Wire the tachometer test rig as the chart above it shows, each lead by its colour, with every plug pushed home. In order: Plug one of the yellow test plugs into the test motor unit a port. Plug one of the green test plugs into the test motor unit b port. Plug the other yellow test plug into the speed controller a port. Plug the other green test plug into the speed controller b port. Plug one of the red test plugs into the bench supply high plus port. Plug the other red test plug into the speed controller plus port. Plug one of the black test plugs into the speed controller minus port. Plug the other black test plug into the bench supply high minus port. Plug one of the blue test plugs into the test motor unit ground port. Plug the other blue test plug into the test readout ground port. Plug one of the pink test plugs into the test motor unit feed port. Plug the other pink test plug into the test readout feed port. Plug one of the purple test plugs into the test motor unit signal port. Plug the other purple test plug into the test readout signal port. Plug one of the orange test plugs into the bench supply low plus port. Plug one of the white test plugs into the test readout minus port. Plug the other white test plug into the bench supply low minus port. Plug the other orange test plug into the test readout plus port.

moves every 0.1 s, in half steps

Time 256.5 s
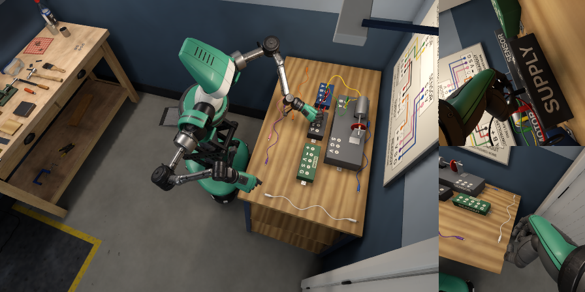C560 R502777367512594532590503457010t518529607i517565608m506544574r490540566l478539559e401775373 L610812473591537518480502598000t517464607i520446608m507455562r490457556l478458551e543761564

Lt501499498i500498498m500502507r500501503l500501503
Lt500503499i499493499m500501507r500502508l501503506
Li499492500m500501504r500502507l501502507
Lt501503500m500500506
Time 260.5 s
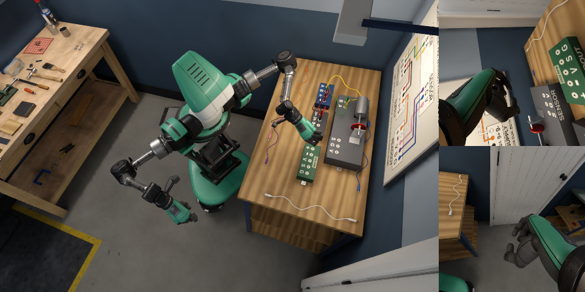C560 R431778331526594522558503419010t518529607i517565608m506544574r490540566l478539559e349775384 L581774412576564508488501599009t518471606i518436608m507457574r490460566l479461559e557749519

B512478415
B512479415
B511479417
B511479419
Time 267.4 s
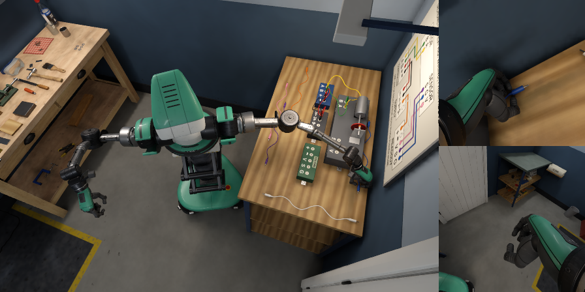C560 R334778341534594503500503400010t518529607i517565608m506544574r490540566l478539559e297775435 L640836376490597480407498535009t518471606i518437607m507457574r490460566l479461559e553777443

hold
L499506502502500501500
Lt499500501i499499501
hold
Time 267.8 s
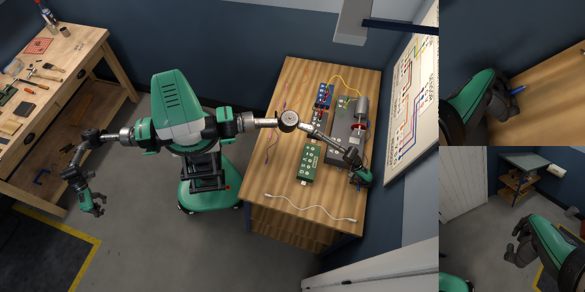C560 R334778341535594503500503400010t518529607i517565608m506544574r490540566l478539559e297775435 L640836376490597480406498535008t518470606i518436607m507457574r490460566l479461559e553777443

Li499499502
hold
L502508501t500497500i500502501
Lt500495500i500504501
Li500504500
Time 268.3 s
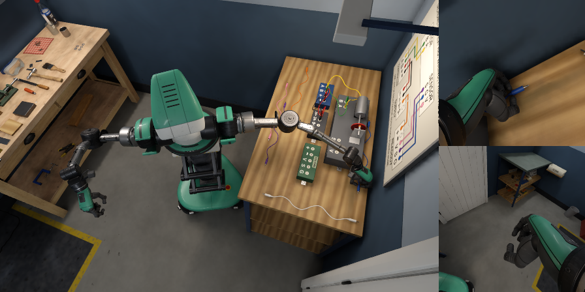C560 R334778341535594503500503400010t518529607i517565608m506544574r490540566l478539559e297775435 L640836376490597479406498535006t518468606i518438607m507457574r490460566l479461559e553777442

Li501504500
Li501504500
Li501504501
Lt500498501i500504501
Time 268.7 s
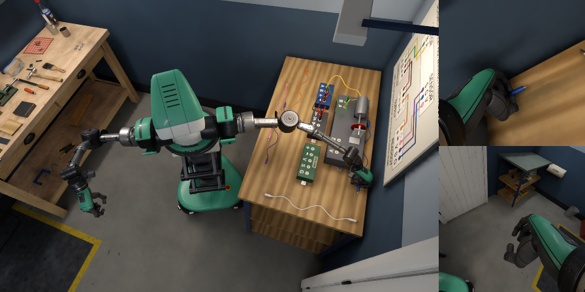C560 R334778341535594503500503400010t518529607i517565608m506544574r490540566l478539559e297775435 L640836376490597480406498535001t518465606i519442607m507457574r490460566l479461559e553777442

Lt500501500i499500500
Lt500498498i500502498m500500499r500499499l500500499
Lt501495497i501504497m500500497r500500497l501500497
Lt501493497i501507497
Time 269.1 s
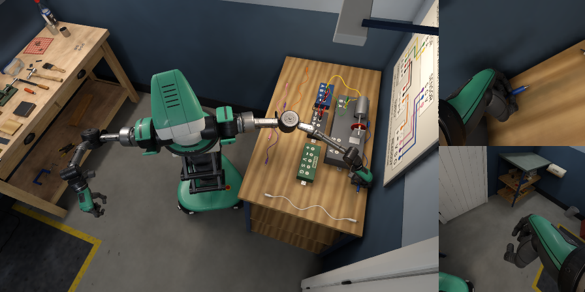C560 R334778341534594503500503400010t518529607i517565608m506544574r490540566l478539559e297775435 L640837376490597480406498535000t518464604i519444606m507457573r490460565l478461558e553777442

L499500502i501505499m500500497r500500497l501499497
L499492502m500500497r500500497l501499497
L499482502t500495498m500500497
L498470499t500497500i500502500m500500497r500500497l500500498
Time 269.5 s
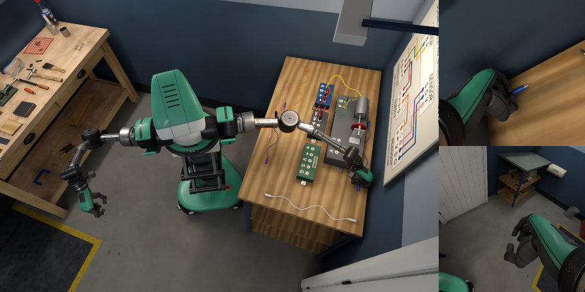C560 R334777341534594503500503400010t518529607i517565608m506544574r490540566l478539559e297775435 L640835376489597480406497535000t518463605i519445606m507457569r490460561l479460555e553777443

L498456499t500498500m500500497r500499497l500500498
L500448500m500500497l500499498
L500450500t500497499i500503499m500499498l500499499
L500456500r499498499
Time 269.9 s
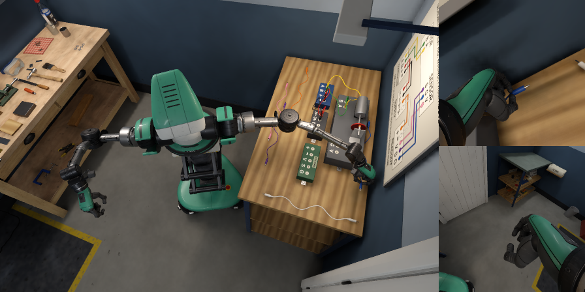C560 R334777341534594503500503400010t518529607i517565608m506544574r490540566l478539559e297775435 L640826376489597480407497535000t518463606i519445607m507456565r490459558l479459552e553777444

L500474500
hold
hold
hold
hold
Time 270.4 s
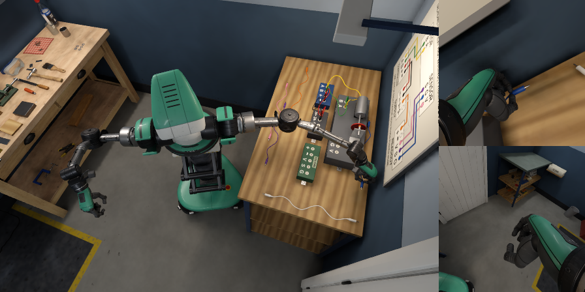C560 R334777341534594503500503400010t518529607i517565608m506544574r490540566l478539559e297775435 L640822376489597480407497535000t517463606i519445607m507456565r490458558l478459552e553776444

L490490483500502500500t501496498i501504498
L479480460500504500500m500499499r500500499l500499499
L469470438500506500500t501495498m500499498
L462466423500508500500r500499499
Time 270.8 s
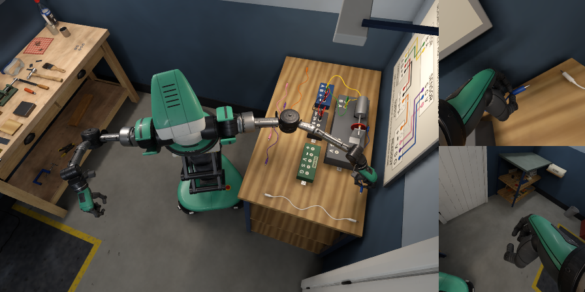C560 R334777341534594503500503400010t518529607i517565608m506544574r490540566l478539559e297775435 L635818367489597480408497538000t518463606i519445607m507455564r490458557l478458552e553774442

L458462415500508500500r500499499
L456460414500508500500
L456458414500510500500
L457456417501512498500
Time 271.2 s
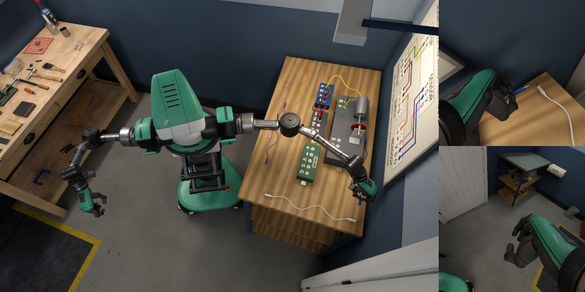C560 R334777341534594503500503400010t518529607i517565608m506544574r490540566l478539559e297775435 L626810348487597481411497545000t518463606i519445607m507455563r490457556l478458551e553768432

L455452433505512496500
L455446453509514494500
L455436480514518491500
L457432501519522487500
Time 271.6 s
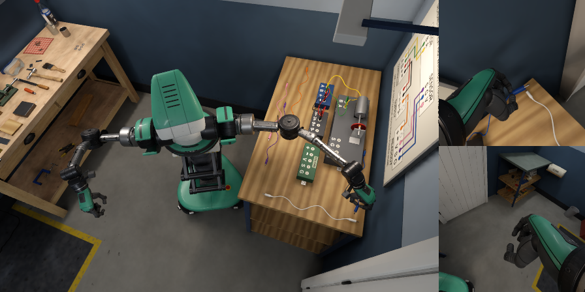C560 R334778341534594503500503400010t518529607i517565608m506544574r490540566l478539559e297775435 L617798341491599491416498555000t518463606i519445607m507455563r490457556l478458551e551763426

L456428513522524484500t500495497i500505498
L454428516523524482500t501494496i501506497
L453428517521524481500t500492496i501507497
L455428517521524481500t501491496i502508496
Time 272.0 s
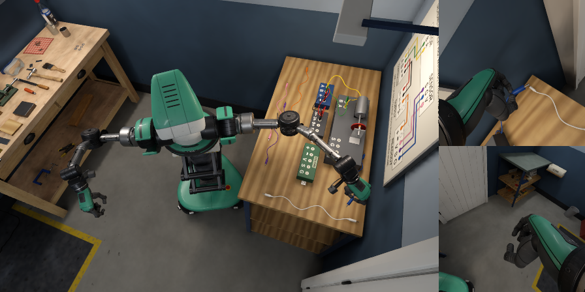C560 R334778341534594503500503400010t518529607i517565608m506544574r490540566l478539559e297775435 L608783344505600507427499568000t517462606i519446607m507455563r490457556l478458551e551760429

L455428517521524481500t501490495i502509495
L454428516520524480500t502489494i502510494
L453428517518522479500l500500499
L455428517518522479500e498494499
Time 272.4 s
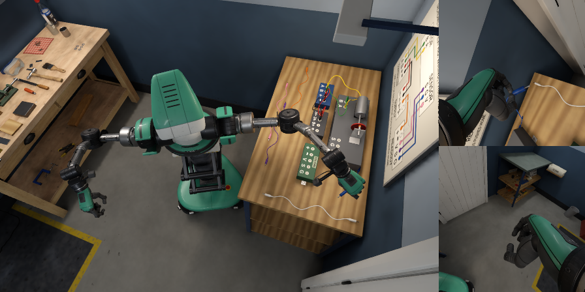C560 R334778341534594503500503400010t518529607i517565608m506544574r490540566l478539559e297775435 L599767348522596518439499579000t517461606i519446607m507455563r490457556l478458551e551758431

L455428517517524477500t502490495i502509495
L454430516518524476500
L453428517516524475500t502489494i502510494
L453426517513524475500
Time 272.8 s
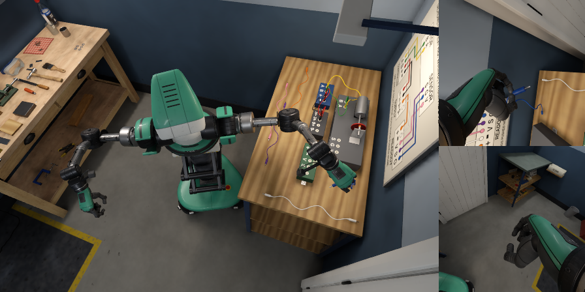C560 R334778341534594503500503400010t518529607i517565608m506544574r490540566l478539559e297774435 L590752352543588523454499589000t517461606i519446608m507455563r490457556l478458551e550756431

L454428516512522477500e496492495
L454428516510522475500e496492492
L455432517512522474500
L458434517509522474500t502491495i502509495
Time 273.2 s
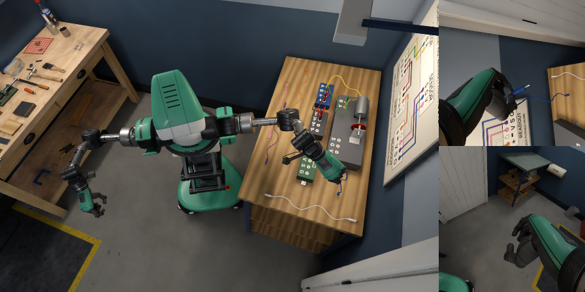C560 R334778341534594503500503400010t518529607i517565608m506544574r490540566l478539559e297775435 L582739355559578521467499595000t517461606i519446608m507455563r490457556l478458551e550754430

L465444514505518479500t501494497i501506497m500500499
L473458510505512484500t501495498i501505498
L486476505503506492500i500505497
hold
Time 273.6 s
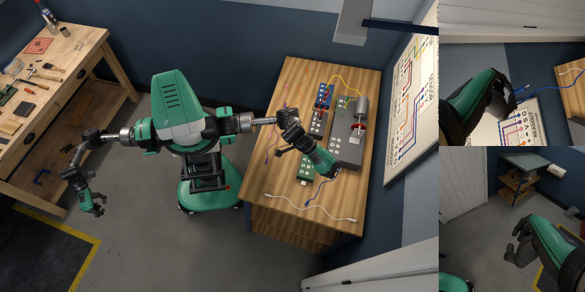C560 R334777341534594503500503400010t518529607i517565608m506544574r490540566l478539559e297775435 L577729357570569517477500597000t517462606i519446608m507455562r490457556l478458551e549752430

L500500500i501506497
L500500500500500500500
hold
hold
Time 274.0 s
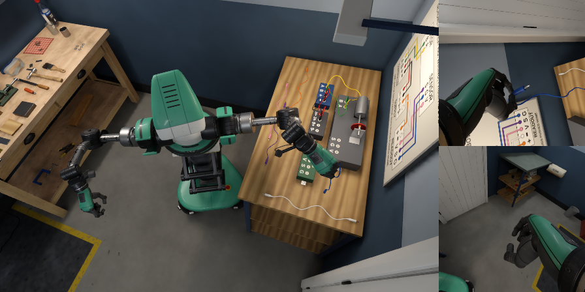C560 R334777341534594503500503400010t518529607i517565608m506544574r490540566l478539559e297775435 L577729357570569517477500597000t517462607i519446609m507455562r490457556l478458551e549752430

hold
hold
hold
hold
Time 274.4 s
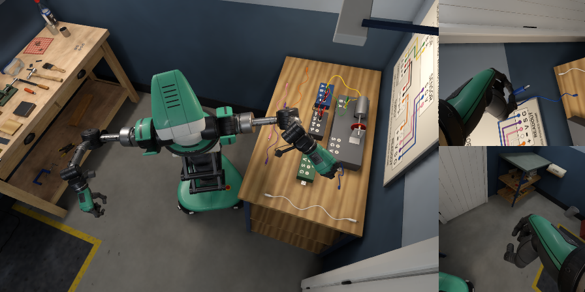C560 R334777341534594503500503400010t518529607i517565608m506544574r490540566l478539559e297775435 L577729357570569517477499597000t517462607i519446609m507455562r490457556l478458551e549752430

hold
hold
hold
hold
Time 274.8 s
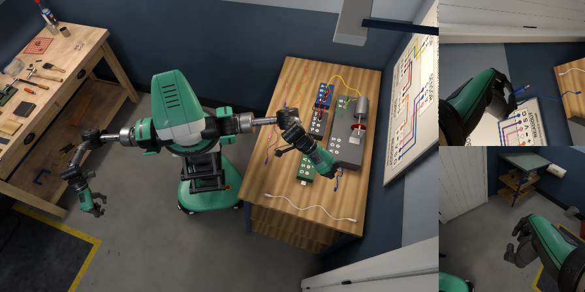C560 R334778341534594503500503400010t518529607i517565608m506544574r490540566l478539559e297775435 L577729357570569517477499597000t517462607i519446609m507455562r490457556l478458551e549752430

hold
hold
hold
hold
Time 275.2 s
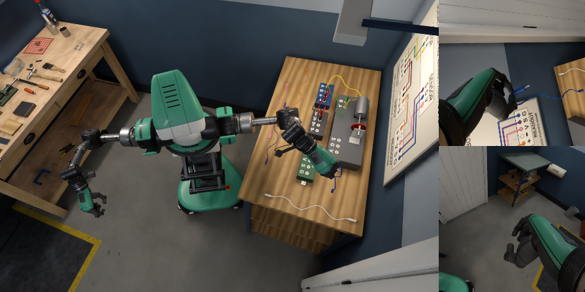C560 R334778341534594503500503400010t518529607i517565608m506544574r490540566l478539559e297775435 L577729357570569517477499597000t517462607i519446609m507455562r490457556l478458551e549752430

hold
hold
hold
hold
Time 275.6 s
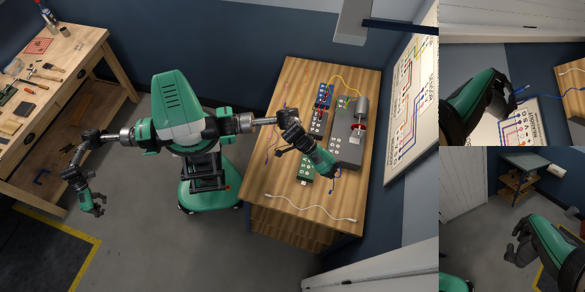C560 R334778341534594503500503400010t518529607i517565608m506544574r490540566l478539559e297775435 L577729357570569517477499597000t517462607i519446609m507455562r490457556l478458551e549752430

hold
hold
hold
hold
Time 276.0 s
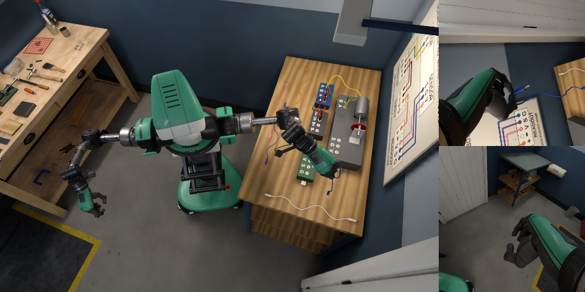C560 R334778341534594503500503400010t518529607i517565608m506544574r490540566l478539559e297775435 L577729357570569517477499597000t517462607i519446609m507455562r490457556l478458551e549752430

hold
hold
hold
hold
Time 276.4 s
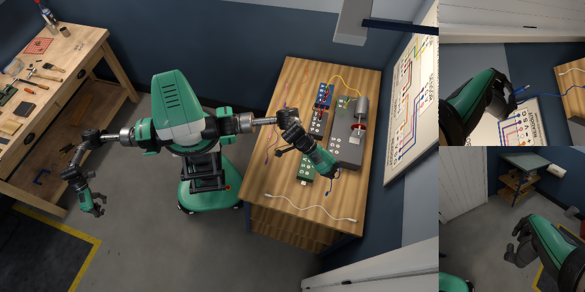C560 R334778341534594503500503400010t518529607i517565608m506544574r490540566l478539559e297775435 L577729357570569517477499597000t517462607i519446609m507455562r490457556l478458551e549752430

hold
hold
hold
hold
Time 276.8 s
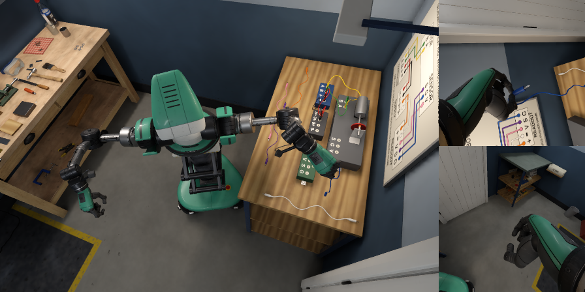C560 R334778341534594503500503400010t518529607i517565608m506544574r490540566l478539559e297775435 L577729357570569517477499597000t517462607i519446609m507455562r490457556l478458551e549752430

hold
hold
hold
hold
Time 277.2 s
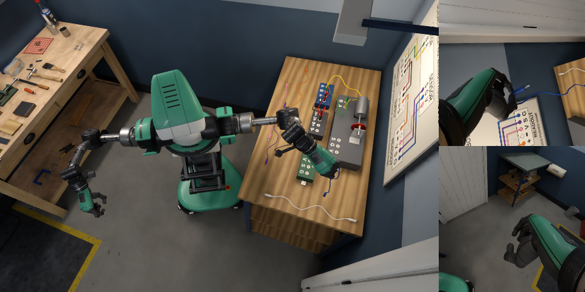C560 R334778341534594503500503400010t518529607i517565608m506544574r490540566l478539559e297775435 L577729357570569517477499597000t517462607i519446609m507455562r490457556l478458551e549752430

hold
hold
hold
hold
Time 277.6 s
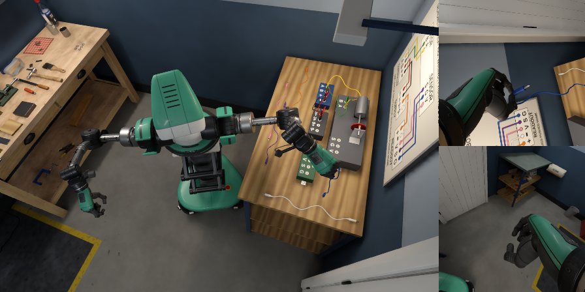C560 R334778341534594503500503400010t518529607i517565608m506544574r490540566l478539559e297775435 L577729357570569517477499597000t517462607i519446609m507455562r490457556l478458551e549752430

hold
hold
hold
hold
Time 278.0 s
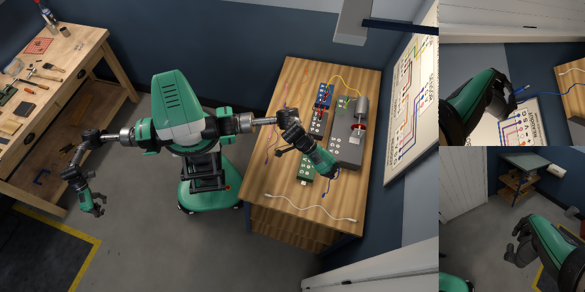C560 R334778341534594503500503400010t518529607i517565608m506544574r490540566l478539559e297775435 L577729357570569517477499597000t517462607i519446609m507455562r490457556l478458551e549752430

hold
hold
hold
hold
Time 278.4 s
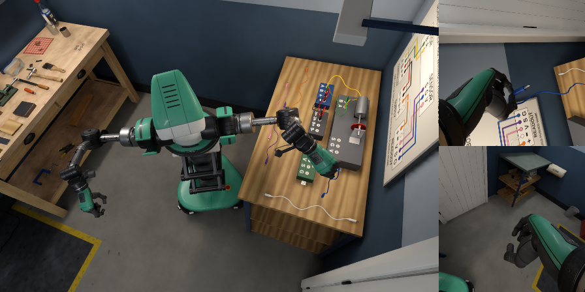C560 R334778341534594503500503400010t518529607i517565608m506544574r490540566l478539559e297775435 L577729357570569517477499597000t517462607i519446609m507455562r490457556l478458551e549752430

hold
hold
hold
hold
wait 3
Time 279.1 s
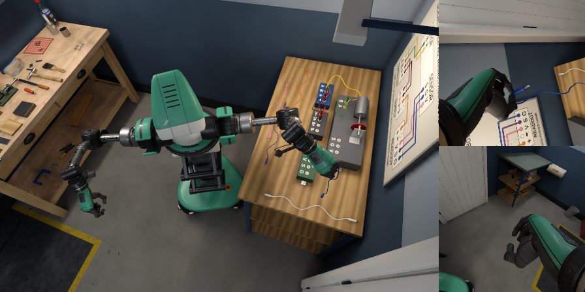C560 R334778341534594503500503400010t518529607i517565608m506544574r490540566l478539559e297775435 L577729357570569517477499597000t517462607i519446609m507455562r490457556l478458551e549752430

hold
hold
L498500499
L498500496500502500500 B500500502
L496500495 B500500503
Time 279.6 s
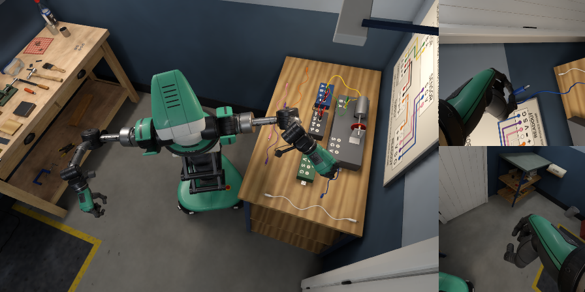C560 R334778341534594503500503400010t518529607i517565608m506544574r490540566l478539559e297775435 L577729357570569517477499597000t517462607i519446609m507455562r490457556l478458551e549752430

L495500494500502500500 B501499505
L493498490500502500500 B501499506
L489498485500504500500 B501499507
L489498482500504500500 B501499508
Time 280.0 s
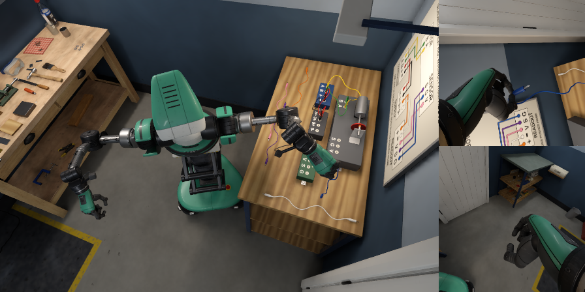C560 R336778339534594503502503400010t518529607i517565608m506544574r490540566l478539559e297775432 L577729356570569517478499597000t517462607i519446609m507455562r490457556l478458551e549751431

L489500482500504500500 B501499510
L485500479500504500500 B501499512
L484500478500506500500 B501499513
L483498475500506500500 B502499514
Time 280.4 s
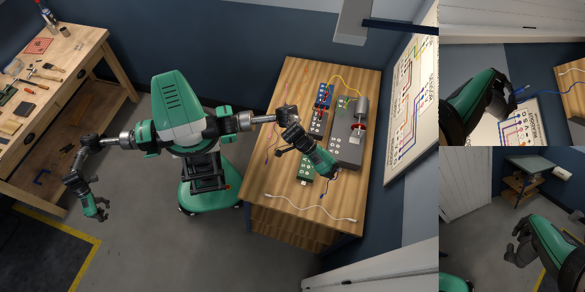C560 R340777336534594505506503400010t518529607i517565608m506544574r490540566l478539559e297775428 L577729357570569517478499597000t517462607i519446609m507455562r490457556l478458551e548750432

L481498471500506500500 B502499515
L481500469500506500500 B502498516
L479500467500508500500 B502498517
L476500468498508499500 B502498518
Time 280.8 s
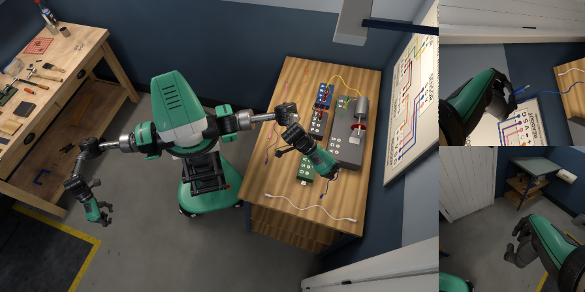C560 R345778331534594506510503401010t518529607i517565608m506544574r490540566l478539559e298775421 L577729356570569517478499597000t517462607i519446609m507455562r490457556l478458551e547748434

L475498467498508499500 B502498520
L474500464500508500500 B503498521
L474500461500508500500 B503498521
L473500458500510500500 B503498521
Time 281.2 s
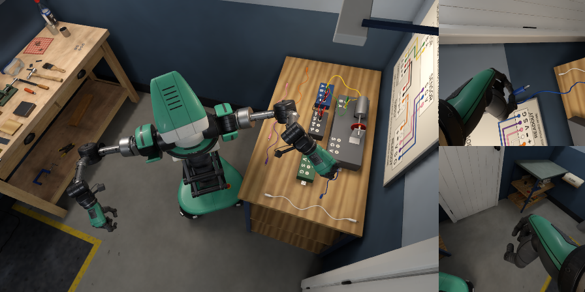C560 R352778325533594508516503401010t518529607i517565608m506544574r490540566l478539559e299775412 L577729356570569517477499597000t517462607i519446609m507455562r490457556l478458551e546746436

L472500460500510500500 B502498523
L469498460500510500500 B503498524
L471498459500510500500 B503497524
L470500456500510500500 B503497524
